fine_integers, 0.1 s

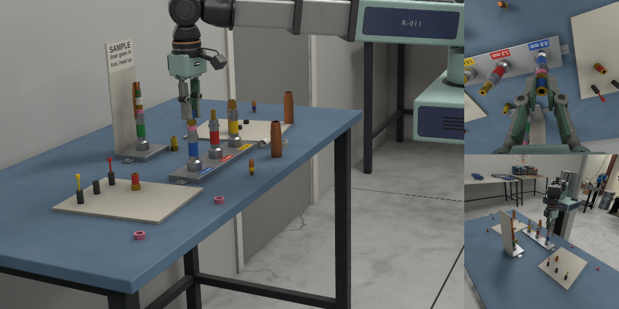R 609 366 991, 0 0 -100, 21 98 0, 15. Camera -205 1782 1388, 43 -85 -29, -90 -44 -5
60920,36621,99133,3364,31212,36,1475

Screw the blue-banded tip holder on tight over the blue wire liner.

60921,36622,99241,12970,28581,23,791
